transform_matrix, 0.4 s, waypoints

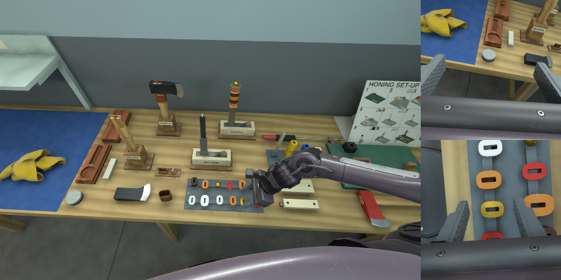R 363 -203 67, 12 45 -89, 96 -27 0, 54. L 265 541 305, 88 -24 -42, -22 -97 10, 110. Base. Head -13 52. Camera 126 -16 760, 60 -14 -79, -22 -97 0
right matrix: 0.238 0.964 0.120 0.363 0.855 -0.267 0.445 -0.203 0.461 -0.004 -0.887 0.067; gripper: 0.054
left matrix: 0.432 -0.216 0.875 0.265 0.000 -0.971 -0.240 0.541 0.902 0.104 -0.420 0.305; gripper: 0.110
base: 0.000 0.000 0.000
head: -0.226 0.906

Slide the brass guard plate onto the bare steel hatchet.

right matrix: 0.246 0.961 0.123 0.362 0.853 -0.275 0.444 -0.204 0.460 -0.004 -0.888 0.026
left matrix: 0.431 -0.216 0.876 0.265 0.000 -0.971 -0.240 0.541 0.902 0.103 -0.419 0.305
